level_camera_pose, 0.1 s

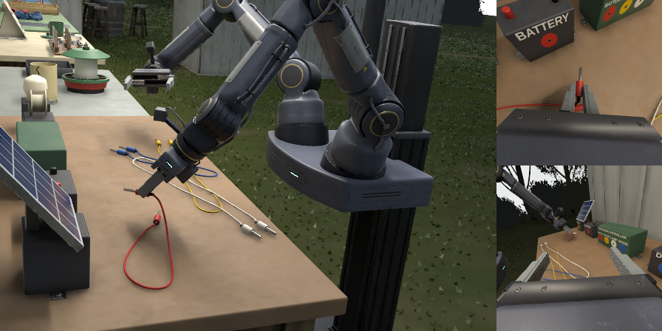R -263 314 1651, 2 7 -100, -100 8 -1, 110. L -172 429 1121, -62 77 16, 24 0 97, 13. Base. Camera 502, 3 30 95, 100 -9 0
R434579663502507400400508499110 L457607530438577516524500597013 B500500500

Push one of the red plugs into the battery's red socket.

L455607530436576506509500600000
